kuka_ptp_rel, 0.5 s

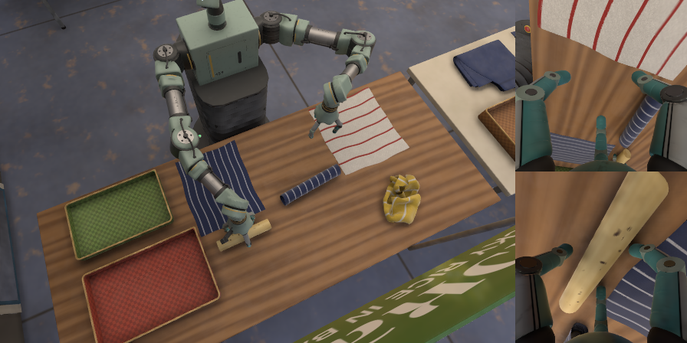R joints 91 14 -107 37 124 -83 -133, 718 -202 24, 19 0 -98, -98 -1 -19, 92, tips 0 -54 146, 46 27 147, -47 27 147. L joints 94 52 -85 110 -125 120 68, 463 265 119, 0 0 -100, 65 76 0, 99, tips 0 58 147, 50 -29 147, -50 -29 147. Torso joints 253. Base. Camera 933 -242 1203, -34 16 -93, 41 91 1

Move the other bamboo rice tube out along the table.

R: GRIP(64.5)
R: SET_thumb({thumb_x 0.0, thumb_y 15.5, thumb_z 0.9})
R: SET_index({index_x -12.1, index_y -7.5, index_z 0.3})
R: SET_middle({middle_x 12.1, middle_y -7.1, middle_z 0.3})
L: GRIP(100.0)
